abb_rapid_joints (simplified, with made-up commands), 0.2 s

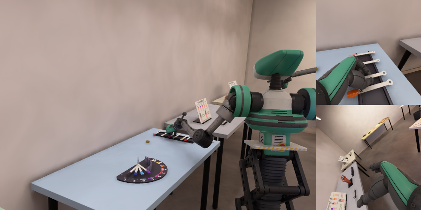R joints 10 137 33 141 -112 66 5, 478 -175 473, 85 40 -34, 38 -92 -12, 96, tips 15 -12 123, 21 106 124, 4 106 125, -13 107 122, -28 104 102. L joints 6 34 18 89 19 -47 65, 546 539 28, 54 -22 -81, -44 -90 -5, 0, tips 15 -36 125, 16 -58 126, 7 -44 70, -10 -41 63, -21 -39 56. Torso joints 221. Base. Camera -1498 676 677, 98 0 -20, 0 -100 4
T_ROB_R: MoveAbsJ [10.2,136.7,33.0,141.1,-112.0,65.7,5.2], v10, fine, tool0;
T_ROB_R: g_MoveTo 96.0;
T_ROB_R: Set_thumb [15.0,-12.0,123.1];
T_ROB_R: Set_index [21.1,105.6,124.2];
T_ROB_R: Set_middle [4.0,106.3,125.3];
T_ROB_R: Set_ring [-12.5,106.7,121.6];
T_ROB_R: Set_little [-28.1,104.4,102.2];
T_ROB_L: MoveAbsJ [6.1,33.9,17.8,89.4,19.4,-46.7,65.1], v10, fine, tool0;
T_ROB_L: g_MoveTo 0.1;
T_ROB_L: Set_thumb [15.2,-35.6,124.9];
T_ROB_L: Set_index [16.1,-57.8,126.1];
T_ROB_L: Set_middle [6.5,-43.5,69.9];
T_ROB_L: Set_ring [-9.8,-40.5,62.6];
T_ROB_L: Set_little [-21.3,-39.4,56.4];
Set_torso [220.8];
Set_base [0.0,0.0,0.0];

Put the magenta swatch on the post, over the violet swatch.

T_ROB_R: MoveAbsJ [10.2,136.6,32.9,141.2,-112.1,65.7,5.3], v10, fine, tool0;
T_ROB_L: MoveAbsJ [-0.2,32.9,23.9,99.1,17.0,-53.1,69.0], v200, fine, tool0;
T_ROB_L: g_MoveTo 0.0;
T_ROB_L: Set_thumb [15.9,-40.8,123.6];
T_ROB_L: Set_index [16.1,-53.5,124.3];
T_ROB_L: Set_middle [6.5,-43.5,69.7];
T_ROB_L: Set_ring [-9.9,-40.7,62.4];
T_ROB_L: Set_little [-21.0,-39.4,56.2];
